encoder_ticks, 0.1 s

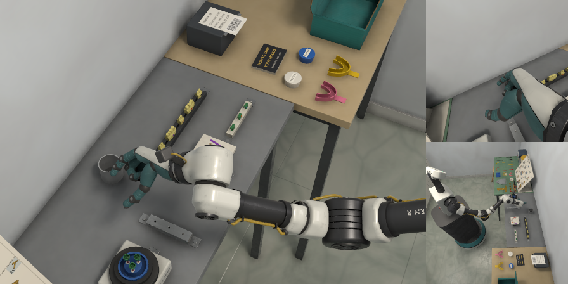R joints 44 22 80 -4 -64 88, 692 -453 122, 74 20 -64, 26 -97 0, 46, tips 15 5 124, 15 89 126, 7 43 74, -10 40 66, -21 39 60. Torso joints 277. Base. Camera 610 202 1087, -10 -60 -79, -99 16 0
2545,2297,2959,1998,1315,3046,46,15,5,124,15,89,126,7,43,74,-10,40,66,-21,39,60,277,0,0,2048

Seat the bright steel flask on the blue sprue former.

2571,2347,2853,2046,1395,3026,46,15,4,124,15,89,126,7,43,74,-10,40,66,-21,39,60,277,0,0,2048
